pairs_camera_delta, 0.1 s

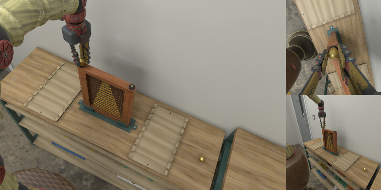R -250 -143 944, -12 55 83, 65 -59 48, 24. Base. Camera 1103, 12 -55 -83

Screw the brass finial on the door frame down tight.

position x=+0 y=-1 z=+0 rotation rx=-3.6 ry=+16.4 rz=+24.9 grip=+15 | base forward=+0 left=+0 turn_left=+0.0
